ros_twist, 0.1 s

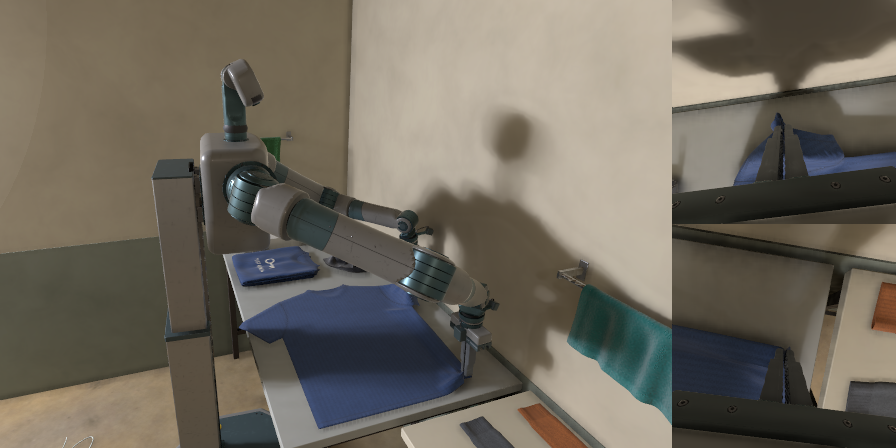R 660 -337 43, 7 1 -100, 7 -100 0, 4. L 720 150 79, 22 2 -98, 8 -100 0, 4. Base. Camera -20 -1238 900, 27 89 -36, 96 -28 2

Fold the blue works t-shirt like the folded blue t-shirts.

right_twist: {linear: {x: -0.039, y: -0.001, z: 0.049}, angular: {x: 0.00, y: -0.10, z: -0.01}}
right_gripper: {position: 0.003}
left_twist: {linear: {x: -0.083, y: 0.000, z: 0.087}, angular: {x: 0.00, y: -0.06, z: 0.00}}
left_gripper: {position: 0.002}
cmd_vel: {linear: {x: 0.000, y: 0.000}, angular: {z: 0.00}}
